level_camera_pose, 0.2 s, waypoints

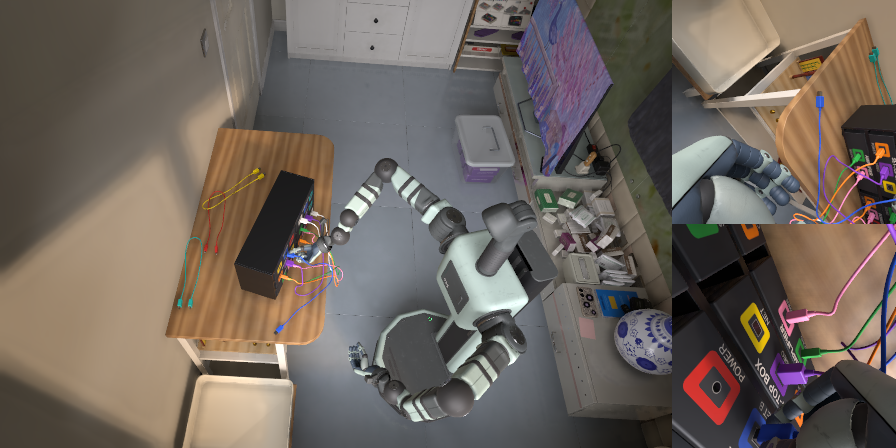R -86 1481 837, -99 -6 -11, -3 97 -22, 1, tips 7 29 105, 13 49 107, 6 37 53, -8 36 47. L 146 1470 478, -30 -8 95, 49 -87 8, 24, tips 12 -21 104, 18 -58 106, 3 -57 105, -10 -58 102. Base. Camera 1658, 5 83 55, 100 -5 0
R478870459401494489497597478001t500500500i500500500m500500500r500500500 L537868370470492595549413508024t500500500i500500500m500500500r500500500 B500500500

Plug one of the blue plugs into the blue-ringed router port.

R477870460401495488497599483000t507519494i504479492m500500502 L536868370470492595549413508024t501500501
